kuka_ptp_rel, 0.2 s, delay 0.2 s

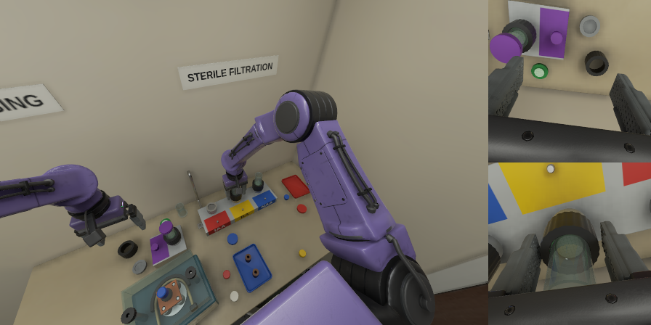R joints 128 8 9 95 -10 -41 34, 525 -229 82, 0 0 -100, 12 99 0, 65. L joints 151 14 23 109 -13 -61 46, 471 161 233, 0 0 -100, 7 100 0, 94. Torso joints 825. Base. Camera 122 -41 696, 63 -36 -69, -50 -87 0

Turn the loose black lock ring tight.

R: PTP_REL {A1 -1.40, A2 4.01, A3 3.79, A4 -0.09, A5 -6.59, A6 -2.88, A7 -17.10}
